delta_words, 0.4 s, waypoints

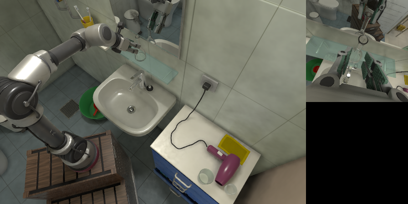R -139 710 728, 42 76 49, 77 0 -64, 39. Camera 1112, -4 87 49, 100 5 0

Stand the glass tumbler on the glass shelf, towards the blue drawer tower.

R left 8 down 12 near 84 cw 10 open 40
